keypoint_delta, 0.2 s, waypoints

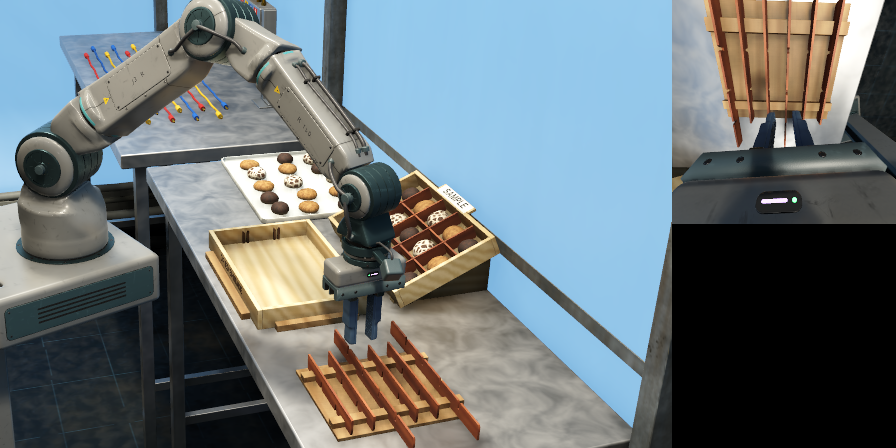R 69 772 1336, 0 100 0, -89 0 -45, 24. Base. Camera 1706, 2 41 91, 100 -4 0

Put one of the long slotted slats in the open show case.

R507510470503500495500500503 B500500500
